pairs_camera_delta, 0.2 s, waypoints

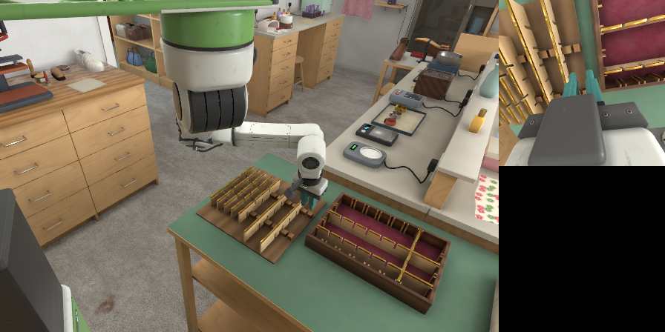R 191 119 1006, 11 68 73, 79 39 -48, 18. Base. Camera 1616, 4 -81 -59

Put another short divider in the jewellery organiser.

position x=-48 y=-17 z=+19 rotation rx=+2.0 ry=+0.9 rz=-1.1 | base forward=+0 left=+0 turn_left=+0.0
